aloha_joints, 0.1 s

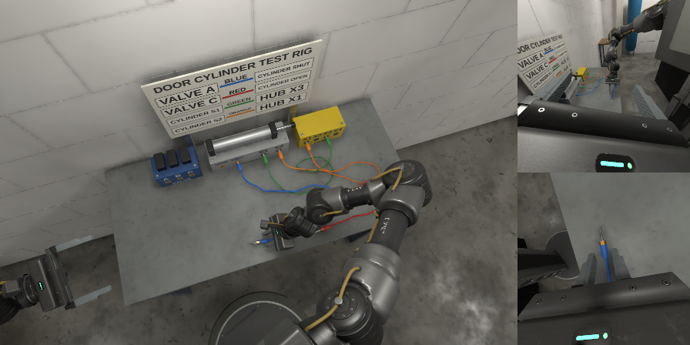R joints 46 70 -93 125 -28 -23 -123, 340 -282 903, 23 45 -87, 89 -45 0, 28. L joints 64 42 -50 101 -50 46 -136, 488 94 1282, -27 -96 -10, -91 28 -30, 110. Torso joints 880. Base. Camera 203 -160 2052, 28 -20 -94, -62 -79 -1
[1.110, 0.739, -0.879, 1.759, -0.864, 0.797, -2.379, 1.00, 0.806, 1.215, -1.618, 2.181, -0.481, -0.398, -2.155, 0.26, 0.880, 0.000, 0.000, 0.000]

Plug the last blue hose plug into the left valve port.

[1.109, 0.740, -0.878, 1.762, -0.864, 0.796, -2.378, 1.00, 0.773, 1.156, -1.622, 2.125, -0.448, -0.415, -2.179, 0.26, 0.880, 0.000, 0.000, 0.000]
